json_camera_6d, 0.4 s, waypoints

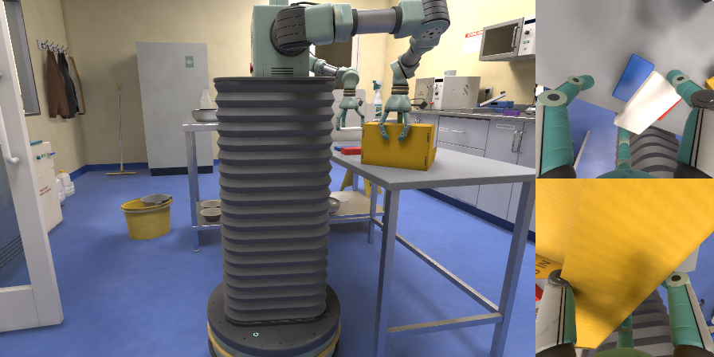R 472 -158 1203, -4 98 20, -57 14 -81, 46, tips 0 -36 147, 23 16 147, -23 16 147. L 400 -257 1618, 1 97 25, 92 9 -39, 115, tips 0 72 146, 49 -28 147, -58 -35 146. Base. Camera 1071, -1 -97 -25
{"right": {"position": [0.472, -0.158, 1.203], "rotation": [0.818, 0.148, -0.556, -0.574, 0.143, -0.806], "gripper": 0.046, "thumb": [0.000, -0.036, 0.147], "index": [0.023, 0.016, 0.147], "middle": [-0.023, 0.016, 0.147]}, "left": {"position": [0.400, -0.257, 1.618], "rotation": [0.401, -0.230, 0.887, 0.916, 0.093, -0.390], "gripper": 0.115, "thumb": [0.000, 0.072, 0.146], "index": [0.049, -0.028, 0.147], "middle": [-0.058, -0.035, 0.146]}, "base": [0.000, 0.000, 0.000]}

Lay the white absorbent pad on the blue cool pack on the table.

{"right": {"position": [0.473, -0.157, 1.204], "rotation": [0.818, 0.148, -0.556, -0.574, 0.144, -0.806], "gripper": 0.043, "thumb": [0.000, -0.035, 0.146], "index": [0.021, 0.013, 0.146], "middle": [-0.023, 0.013, 0.146]}, "left": {"position": [0.394, -0.199, 1.643], "rotation": [0.358, -0.238, 0.903, 0.934, 0.086, -0.347], "gripper": 0.100, "thumb": [0.001, 0.065, 0.148], "index": [0.049, -0.029, 0.147], "middle": [-0.052, -0.026, 0.147]}, "base": [0.000, 0.000, -0.001]}
